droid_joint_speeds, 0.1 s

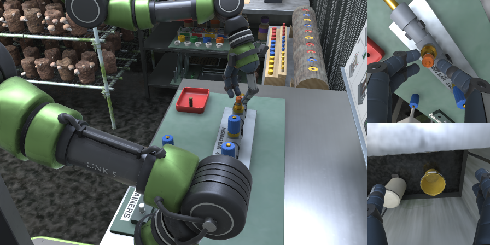R joints 5 45 32 -3 -116 -5, 625 -270 88, 0 0 -100, 100 0 0, 126, tips 0 -75 146, 12 74 147, -12 74 147. L joints 10 30 63 32 -73 120, 685 271 123, -3 3 -100, 69 -72 -4, 25, tips 0 21 146, 12 -21 147, -12 -20 146. Torso joints 829. Base. Camera 728 -549 617, -20 79 -58, 98 21 -4

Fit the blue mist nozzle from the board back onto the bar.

[0.00, 0.00, 0.00, 0.00, 0.00, 0.00, 0.00, 0.000, 0.000, 0.000, 0.000, 0.000, 0.000, 0.000, 0.000, 0.000, -0.02, -0.08, 0.26, -0.03, -0.13, 0.11, 0.80, 0.000, 0.000, 0.000, 0.000, 0.000, 0.000, 0.000, 0.000, 0.000, 0.000, 0.000, 0.000, 0.00]
